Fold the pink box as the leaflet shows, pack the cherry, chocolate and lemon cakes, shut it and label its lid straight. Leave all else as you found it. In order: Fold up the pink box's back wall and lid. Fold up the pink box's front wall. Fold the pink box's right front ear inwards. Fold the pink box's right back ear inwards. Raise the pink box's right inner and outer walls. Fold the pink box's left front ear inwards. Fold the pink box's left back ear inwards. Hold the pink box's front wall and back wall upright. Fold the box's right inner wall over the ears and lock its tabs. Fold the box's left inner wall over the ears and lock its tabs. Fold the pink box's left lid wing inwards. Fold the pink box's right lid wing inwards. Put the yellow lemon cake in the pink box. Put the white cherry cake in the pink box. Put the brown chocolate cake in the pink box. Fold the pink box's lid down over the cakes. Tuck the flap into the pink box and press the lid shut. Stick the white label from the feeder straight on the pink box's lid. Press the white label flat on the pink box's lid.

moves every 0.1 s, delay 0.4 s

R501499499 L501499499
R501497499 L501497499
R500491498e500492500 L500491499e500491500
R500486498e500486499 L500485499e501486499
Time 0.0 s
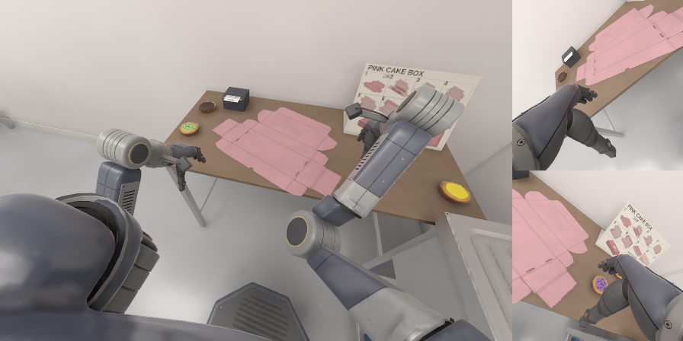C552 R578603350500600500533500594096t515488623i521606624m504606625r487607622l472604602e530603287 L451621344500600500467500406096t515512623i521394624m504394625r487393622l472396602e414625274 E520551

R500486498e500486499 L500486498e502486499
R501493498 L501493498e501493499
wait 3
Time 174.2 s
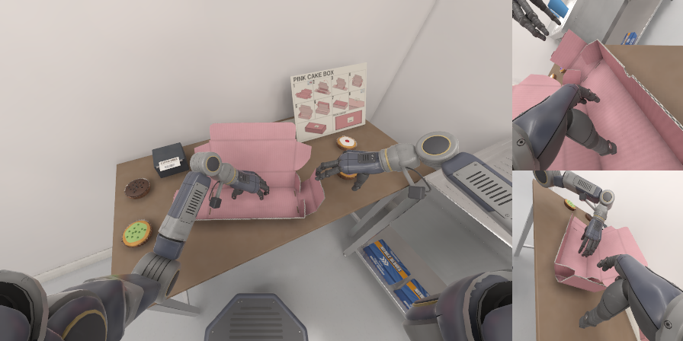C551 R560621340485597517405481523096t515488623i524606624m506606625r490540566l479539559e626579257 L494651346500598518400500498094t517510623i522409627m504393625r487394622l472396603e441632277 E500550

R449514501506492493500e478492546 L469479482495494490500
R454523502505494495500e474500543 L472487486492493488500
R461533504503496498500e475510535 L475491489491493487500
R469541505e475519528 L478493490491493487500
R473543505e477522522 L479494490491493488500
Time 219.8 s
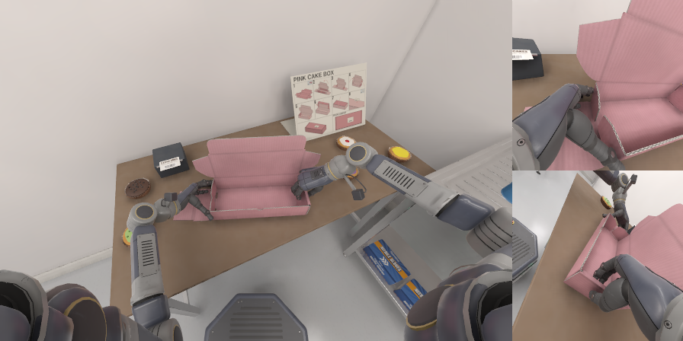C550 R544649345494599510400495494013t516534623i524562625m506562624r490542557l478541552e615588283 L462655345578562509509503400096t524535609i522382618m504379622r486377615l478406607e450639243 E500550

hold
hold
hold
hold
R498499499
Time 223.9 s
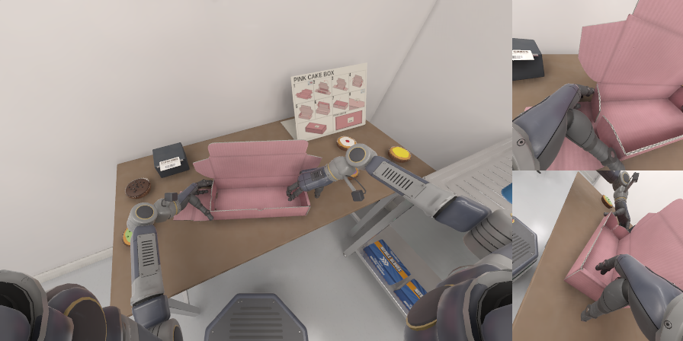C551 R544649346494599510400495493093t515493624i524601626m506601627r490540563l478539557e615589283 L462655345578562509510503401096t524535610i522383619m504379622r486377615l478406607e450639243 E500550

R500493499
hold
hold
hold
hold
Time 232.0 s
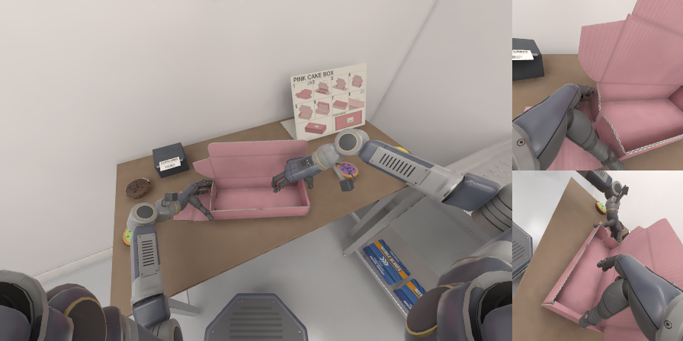C550 R529636344499599512400500494096t515488623i524606624m506606625r490540566l479539560e613578292 L462655345578562509510503401096t524535610i522383619m504379622r486377615l478405607e450639244 E500550

R492523502498500500500
R498519500e493509501
R500517500e496507500
R500516500e497508499
R501515499
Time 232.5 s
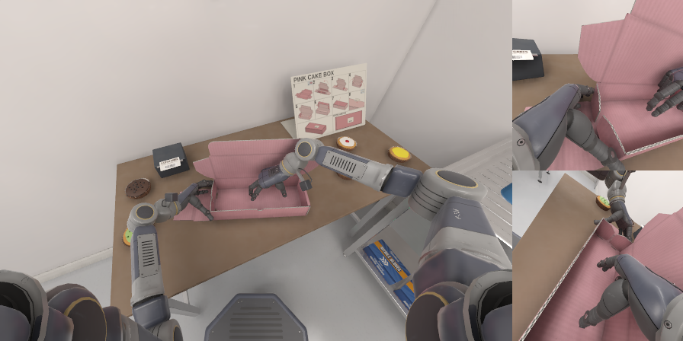C551 R512653347501600497400500494096t515488623i524606624m506606625r490540566l479539560e596587305 L462655345578562509510503401096t524535610i522383619m504379622r486377615l478406607e450639243 E500550

Rm499502503
hold
Rm498503503
Rt500502501m498503503
Rm498504503
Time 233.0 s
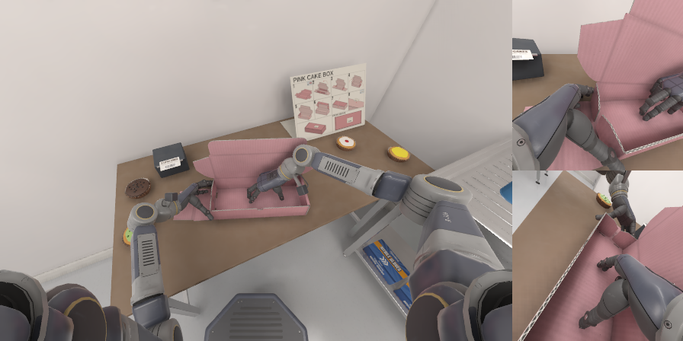C550 R510658348497600497400497494096t515487623i524606624m507605623r490540566l479539560e594591306 L462655346578562509510503401096t524535610i522382619m504379622r486377615l477404606e450639244 E500550

Rm497504503
Rm497505502
R501515499 L501503499
L500499499
Rm497506501 L500497499
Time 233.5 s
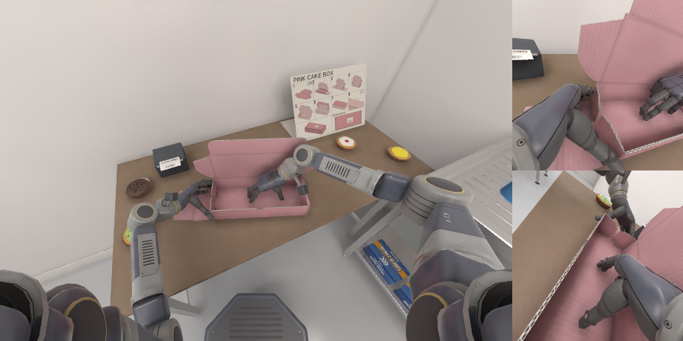C550 R510658348496600497400496494096t515487623i524606624m508604625r490540566l479539560e594591305 L462655346578562509510503401096t524535610i522382619m504379622r486377615l477405606e450639245 E500550

Rm496506501 L498495499
L489492498499501500500l496503501
Rt499502500m496507500 L481491496501502501500l499504502
L479492496504506505500i500504502
L481494497506509509500i499502501
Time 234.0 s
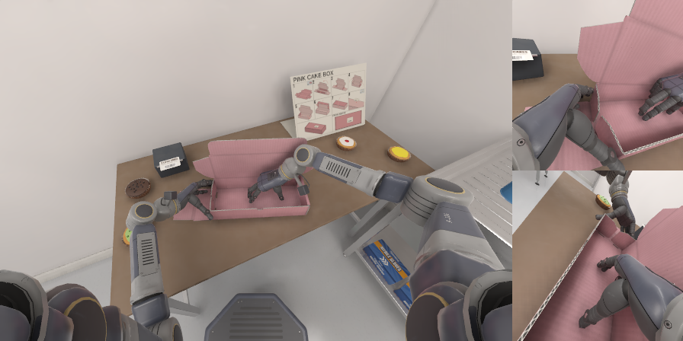C550 R510658348496600497400496494096t515488623i524606624m507605626r490540566l479539560e594591305 L462654346578562508509501400096t524535610i521382619m504379622r486377615l474405607e450639245 E500550

Rm496507500 L484496498507511510500
Rm496507501 L486497498507511510500
L487497498507511510500
Rt500502500 L487497498507511510500
Rm496507501 L487496498507510510500
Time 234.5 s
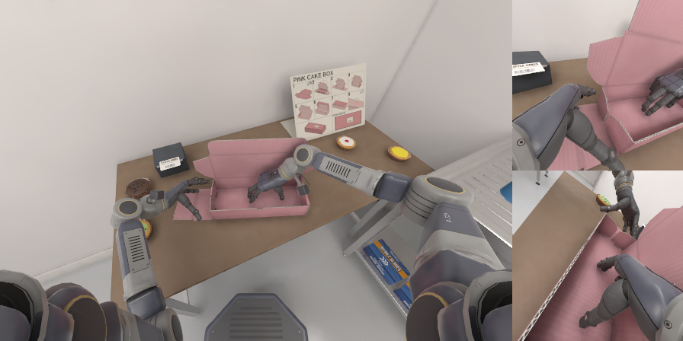C550 R511658348496600497400496494096t515488623i524606624m507606625r490540566l479539560e594591305 L453649343574567505501506400096t524535610i523387621m504379622r486377615l471409609e448639249 E500550

L487497497507510510500
Rt500504501 L487497498507511510500
Rm495507500 L487497498507511510500
Rt501504501 L488497497507511510500
L489497497506510509500
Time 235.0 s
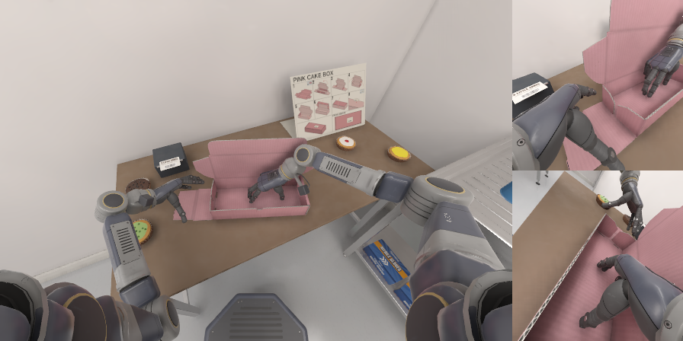C550 R511658348496600497400496494096t515488622i524606624m507606625r490540566l479539560e594591305 L446647341560580502478518404096t524535610i522388621m504379622r486377615l471409609e444638255 E500550

L492498499503506505500
Rm498502501
Rm499499501 L500501501500500500500
Rt499505501m499498502 L500501501
Rm499497502
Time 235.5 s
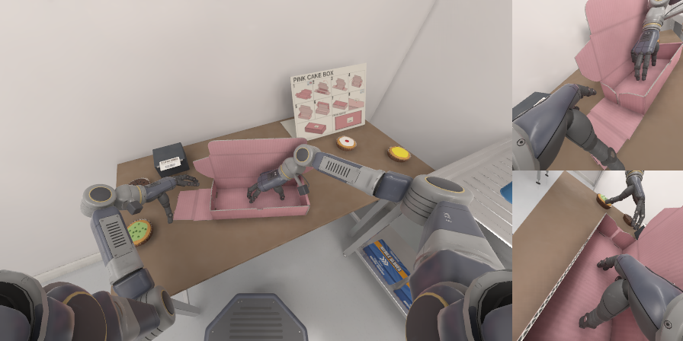C550 R511658348497600497400497494096t516488622i524606624m505611625r490540566l479539560e594591305 L439646339543590503455524414096t524535610i522388621m504379622r486377615l471409609e440638259 E500550

Rm500495502
Rm500494502
Rm500493503
Rm500492503
Rt498505501m500491503 Lt500498502i499501500m500508502r500501501
Rm500490503 Lt497492506i496503501m500533501r500524507l501508502
Rm501489503 Lt496485510i494505502m501566482r502565495l505531498
Rm501488504 Lt492481511i494505502m502566455r504578465l509551476
Rt497506501m501487504 Lt494485507m502542456r504555445l507541455
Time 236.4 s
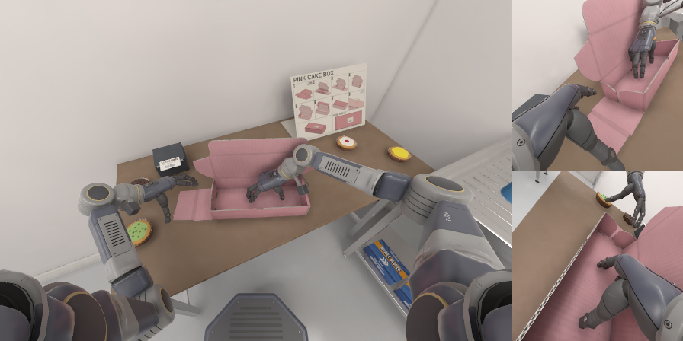C550 R511658348498600497400497494096t516487622i524606624m505612624r490540566l479539560e594590305 L438646339542591503453524415096t524535610i522388622m504379622r486377615l471409609e440637260 E500550

Rm501487504 Ll503519457
Rm500486504 Ll500501474
Rm500485504 Lm500501494l500499493
Rt496506501m500484504 Lr500500498l500500498
Rm501483504 Ll500500498
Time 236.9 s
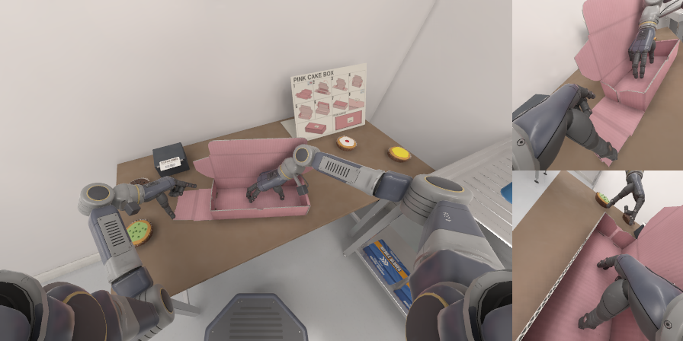C550 R510658348497600497400497495096t516487622i524606624m506611624r490540566l479539560e594590305 L438646339542591503453524415075t516515622i515394624m506455582r490460577l479463577e440637260 E500550

Rm501482503 Lm500500499
hold
Rm501481503
hold
Rt496507501m501481503
Rm501480503
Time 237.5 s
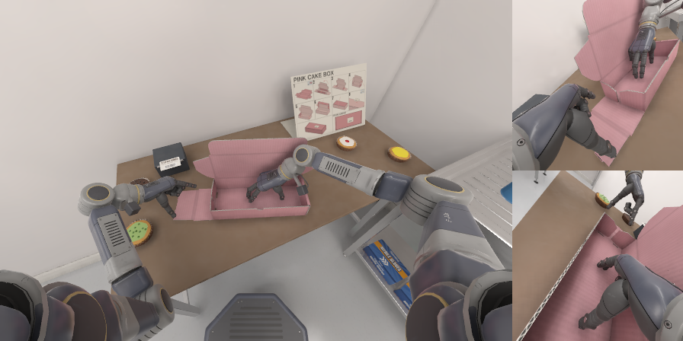C550 R510658348497600497400497495096t516486622i524606624m506610625r490540566l479539560e594591305 L438646339542591503453524415072t515513623i515394624m506457574r490460566l478461560e440637260 E500550

hold
Rm501479503
hold
Rm501479503
Rm501478503
hold
hold
Rm501477503
hold
Rm501476503
hold
Rt496507502
Rm500475503
Rt497507502
Rt497506501
Rm501476503
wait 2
